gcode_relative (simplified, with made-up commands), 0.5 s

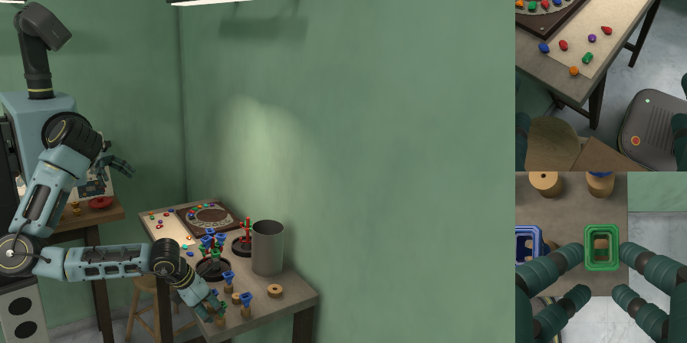R 278 -498 52, 50 -7 -86, -14 -99 0, 22, tips 19 -19 131, 19 20 131, -19 16 130, -19 -16 130. L 311 282 157, 28 -76 -59, -93 -37 5, 112, tips 19 66 131, 19 -66 131, -19 -66 131, -19 66 131. Base. Camera -127 -1200 741, 57 74 -36, 80 -61 2

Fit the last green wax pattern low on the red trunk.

T1 G91 G1 X8.8 Y6.9 Z55.4 A0.0 B0.0 C0.0 S7.3
